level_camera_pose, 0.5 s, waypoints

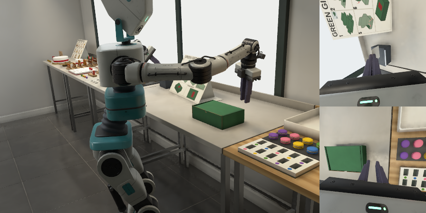R 381 420 1369, 0 98 20, 38 19 -90, 22. L -17 391 2270, 64 69 33, -62 72 -29, 0. Base. Camera 582, -2 30 95, 100 6 0
R595605592500598520538519410022 L496598818564569533438572471000 B500500500

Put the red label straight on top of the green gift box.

L511595775561573531435569467000
